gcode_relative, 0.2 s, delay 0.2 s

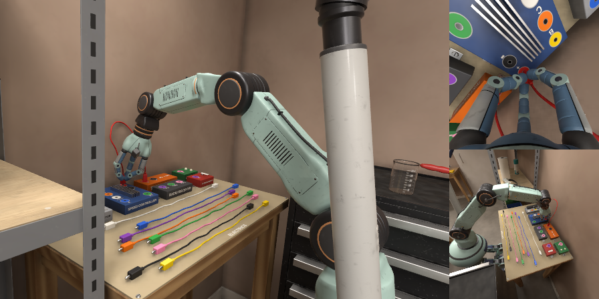R 655 -30 60, 27 17 -95, 92 24 31, 4, tips 0 -2 144, 12 6 145, -12 6 145. Base. Camera -112 595 356, 53 -83 -19, -83 -55 8

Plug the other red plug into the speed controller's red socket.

G91 G1 X-0.2 Y-0.1 Z0.6 A0.0 B0.0 C0.0 S14.4
M100 (thumb) 0.0 -8.6 0.8
M100 (index) 5.5 3.3 0.5
M100 (middle) -5.4 3.0 0.4
